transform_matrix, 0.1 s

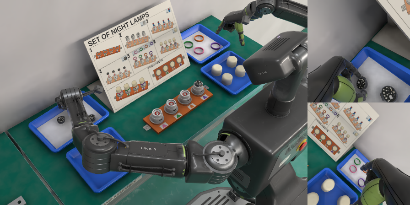R 432 -308 171, -1 0 -100, 98 18 -1, 72, tips 15 -12 123, 15 106 124, 6 43 74, -10 40 66, -21 39 60. L 631 332 22, 0 -1 -100, -97 25 -1, 20, tips 15 -23 124, 15 -72 125, 6 -45 63, -10 -43 56, -22 -42 51. Base. Camera -256 712 1106, 50 -44 -75, -66 -75 0
right matrix: -0.176 0.984 -0.006 0.432 0.984 0.176 0.001 -0.308 0.002 -0.006 -1.000 0.171; gripper: 0.072; thumb: 0.015 -0.012 0.123; index: 0.015 0.106 0.124; middle: 0.006 0.043 0.074; ring: -0.010 0.040 0.066; little: -0.021 0.039 0.060
left matrix: -0.249 -0.968 0.005 0.631 -0.968 0.249 -0.007 0.332 0.006 -0.006 -1.000 0.022; gripper: 0.020; thumb: 0.015 -0.023 0.124; index: 0.015 -0.072 0.125; middle: 0.006 -0.045 0.063; ring: -0.010 -0.043 0.056; little: -0.022 -0.042 0.051
base: 0.000 0.000 0.000

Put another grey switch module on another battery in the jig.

right matrix: -0.176 0.984 -0.005 0.432 0.984 0.176 0.000 -0.308 0.001 -0.005 -1.000 0.171; index: 0.016 0.106 0.124; little: -0.021 0.038 0.060
left matrix: -0.224 -0.975 0.005 0.632 -0.975 0.224 -0.007 0.332 0.006 -0.006 -1.000 0.040; gripper: 0.037; thumb: 0.015 -0.011 0.124; index: 0.015 -0.083 0.125; middle: 0.006 -0.043 0.070; ring: -0.010 -0.041 0.062; little: -0.021 -0.040 0.056
